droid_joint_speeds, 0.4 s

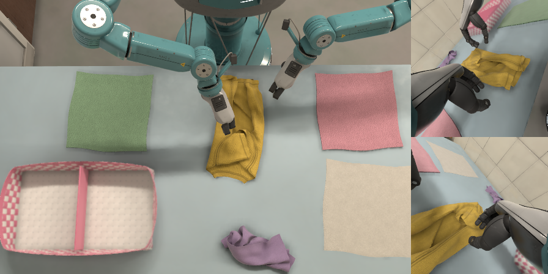R joints 106 24 -110 109 51 -56 80, 516 -18 871, -3 5 -100, 93 37 -1, 31, tips 15 24 124, 21 70 125, 4 70 125. L joints 71 59 -78 138 47 -66 56, 400 144 855, -11 -8 -99, -89 46 6, 29, tips 15 -24 124, 21 -69 125, 4 -69 125. Torso joints 240. Base. Camera 856 -67 2042, -23 -1 -97, -1 100 0

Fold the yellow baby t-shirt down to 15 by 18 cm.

[-0.09, 0.26, -0.01, 0.58, -0.23, -0.28, 0.44, 0.68, 0.000, 0.000, 0.000, 0.000, 0.000, 0.000, 0.000, 0.000, 0.000, -0.01, 0.00, -0.01, -0.01, -0.01, 0.01, 0.00, 0.69, 0.000, 0.000, 0.000, 0.000, 0.000, 0.000, 0.000, 0.000, 0.000, 0.005, 0.000, 0.000, 0.000]
